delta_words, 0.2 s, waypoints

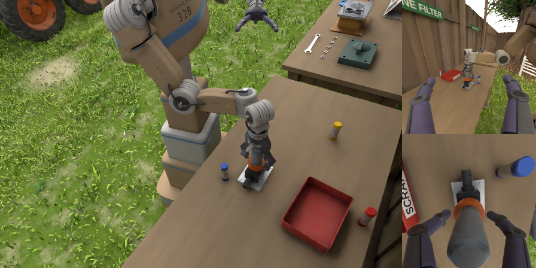R 113 779 555, 1 100 -1, -74 1 68, 69, tips 0 -43 146, 0 43 147. L 162 518 999, -13 7 -99, -99 -6 12, 126, tips 0 75 146, 0 -74 147. Base. Camera 1711, -8 74 67, 99 11 0

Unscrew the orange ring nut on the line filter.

R down 3 cw 3 tipleft 1 close 11t500505500i500495500 L right 0 tipaway 0 B500500500
